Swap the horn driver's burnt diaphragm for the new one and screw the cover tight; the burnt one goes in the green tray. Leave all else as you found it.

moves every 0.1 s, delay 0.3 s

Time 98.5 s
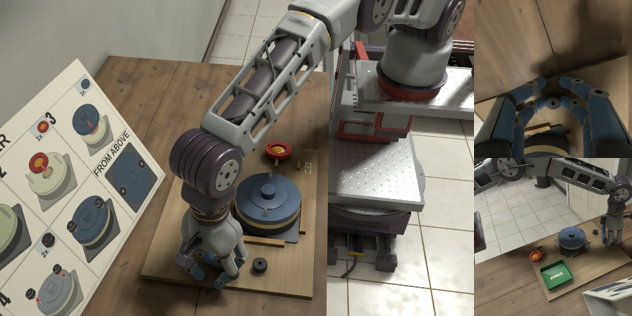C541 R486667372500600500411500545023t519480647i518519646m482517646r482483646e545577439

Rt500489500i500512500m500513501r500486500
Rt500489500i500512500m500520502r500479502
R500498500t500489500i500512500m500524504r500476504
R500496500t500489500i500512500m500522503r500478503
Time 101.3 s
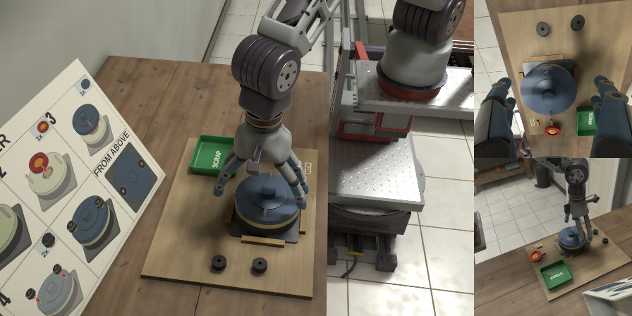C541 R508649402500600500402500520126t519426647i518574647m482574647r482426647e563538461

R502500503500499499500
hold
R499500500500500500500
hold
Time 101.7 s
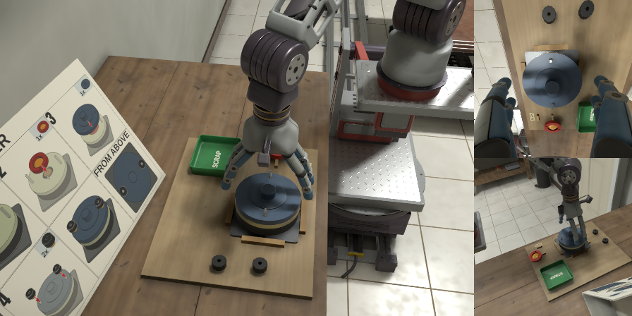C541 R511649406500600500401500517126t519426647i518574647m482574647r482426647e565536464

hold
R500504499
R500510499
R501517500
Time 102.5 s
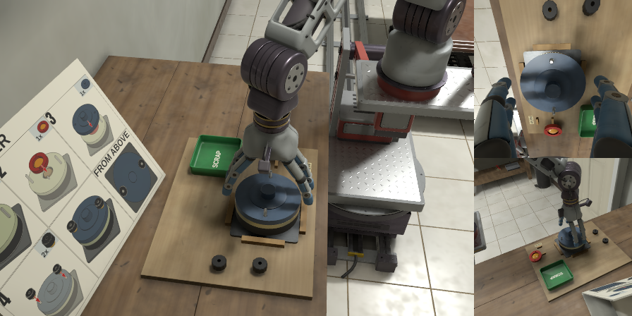C541 R511654406500600500401500516126t519426647i518574647m482574647r482426647e564537462

hold
hold
R500500501t499502500i500499500m500499500r500502500
Rt499506500i500495500m500495500r500506500
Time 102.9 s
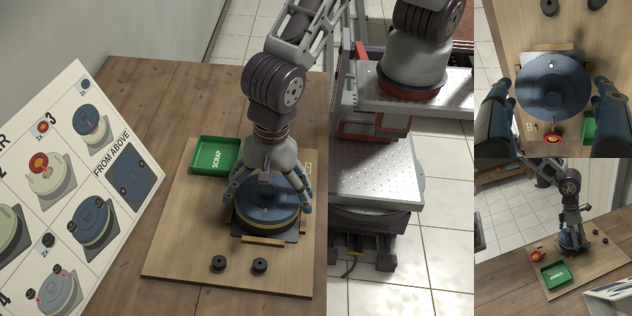C541 R511658406500600500401500516126t519426647i518574647m482574647r482426647e562539460

Rt500509500i500492500m500492500r500509500
Rt500510499i500490499m500490499r500510499
Rt500503501i500497501m500497501r500502501
Rt500507503i500486504m500486504r500514504
Rt500517504i500471505m500470505r500529505
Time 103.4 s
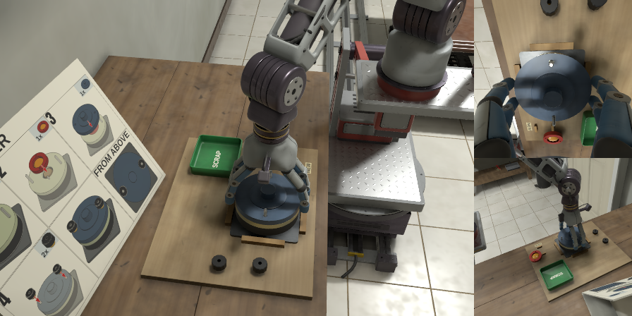C541 R511658406500600500401500516118t518433647i518567647m482567647r482433647e562539460

Rt500524502i500462502m500461502r500538502
Rt500524502m500463502
Ri500464502
hold
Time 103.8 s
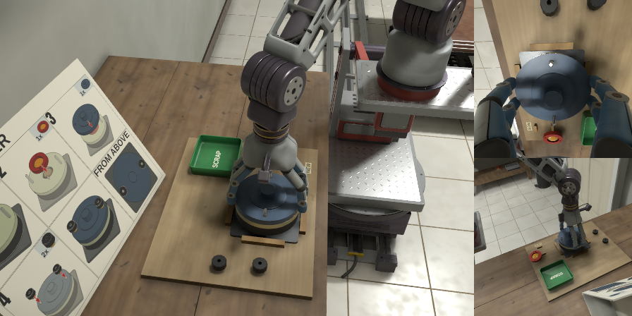C541 R511658406500600500401500516112t519436648i518564648m482564648r482436648e562539461

R500500500
R500497500
R500494500
R500491500
R500490500
R500485500
R500481499
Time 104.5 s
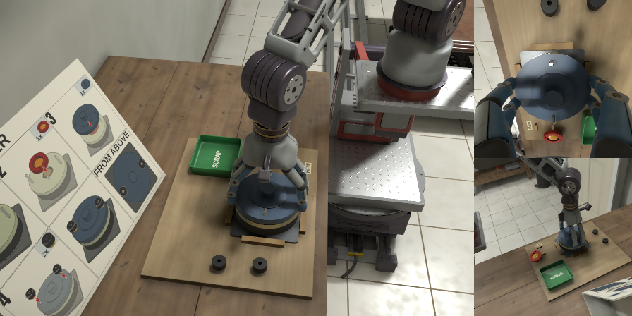C541 R511657406500600500401500516112t519436648i518564648m482564648r482436648e562539461

R500482499
R500488500
R500494500
R499497500
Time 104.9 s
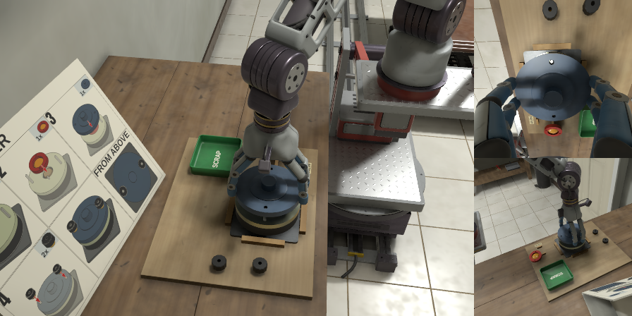C541 R511651406500600500401500516112t519436648i518564648m482564648r482436648e564537463

hold
hold
R495500500500506500500
R489500501500513500500
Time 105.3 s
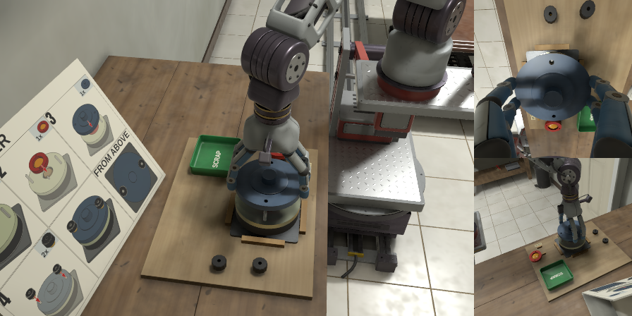C541 R511648406500600500401500516112t519436648i518564648m482564648r482436648e565535464

R478500501500526500500
R468500502500537500500
R459500502500547500500
R454500502500553500500
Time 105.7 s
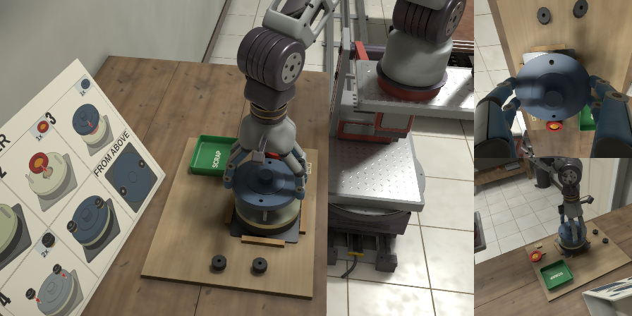C541 R509648406500600500403500525112t519436648i518564648m482564648r482436648e564536464

R452500502501555500500
R453501503501555500500
R456508503501552501500
R461517502500546501500
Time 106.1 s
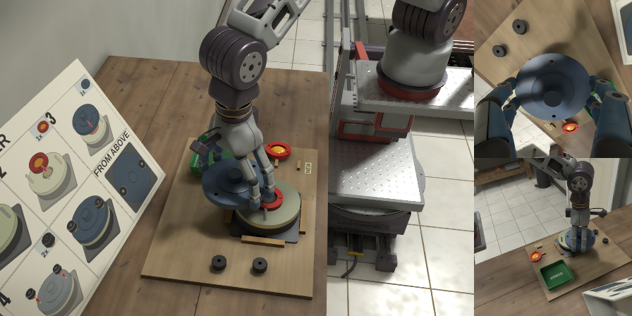C541 R493648407500600500436501577112t519436648i518564648m482564648r482436648e555542463

R475530501500530501500
R489538501500514501500
R498538500
R500530500
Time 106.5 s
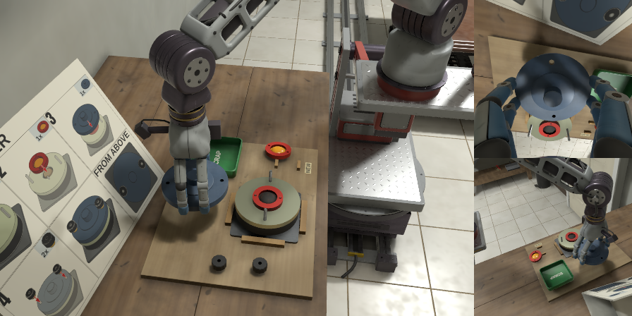C541 R475651409501600500504500600112t519436648i518564648m482564648r482436648e544553461

R501519500
R501512500
R500505500500500500500
hold
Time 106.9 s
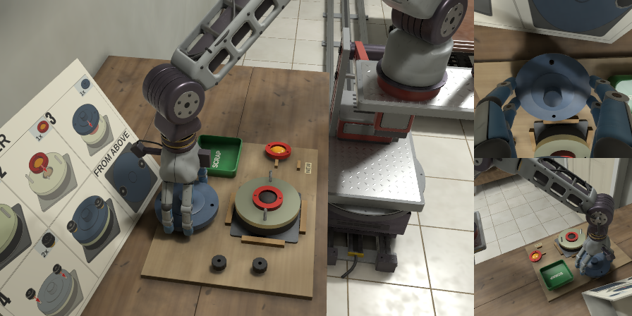C541 R472666409500600500516500599112t519436648i518564648m482564648r482436648e539560458

hold
R500503500t499518503i500473503m500472503r500528503
Rt500506501i500491502m500491502r500509502
Rt500499500i500501500m500501500r500499500
hold
Rt500499500
R501502500i500500501m500500501r500500501
R501497500t500498501i500502501m500502501r500498501
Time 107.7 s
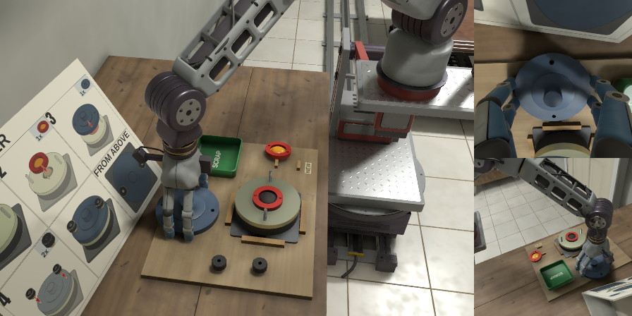C541 R472668409500600500516500599116t519434648i518566648m482566648r482434648e538561458

R500490500i500503501m500502501r500498501
R500479500t500498500
R501469500500499500500t500498499i500501499m500501499r500499499
R506461499500493500500t500498499r500499499
R513458499500484500500t500498499i500501498m500502498r500498498
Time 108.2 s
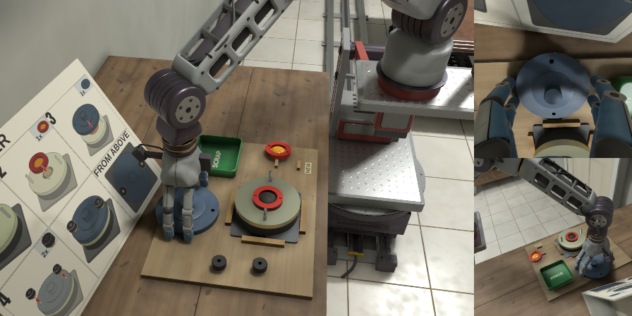C541 R472666409500600500516500599122t519431649i518569649m482569649r482432649e539561458

R526470498500470500500i500502499
R537485498500457499500i500502499m500502499r500498499
R543495498500450499500
R544496498500449500500
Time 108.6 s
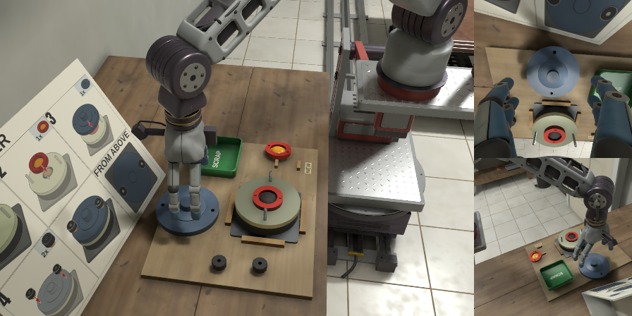C541 R476650409499600500501500600124t519429647i518569648m482569647r482431647e543553461

R544497498500449500500
R543497498500450499500i500501500
R539497499500455499500
R533497499500461499500
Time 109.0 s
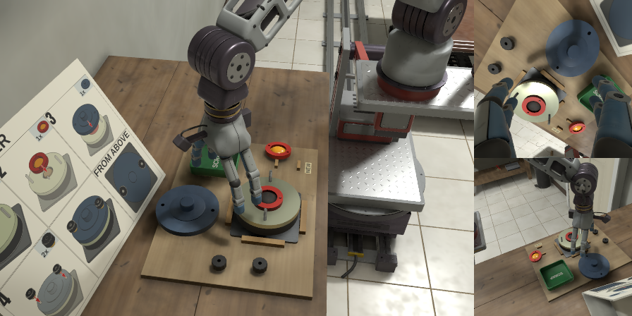C541 R493648407499600500436499577126t519429647i518571647m482571647r482429647e554543462

R524498499500472499500
R514499499500483500500
R507500499500492500500
hold
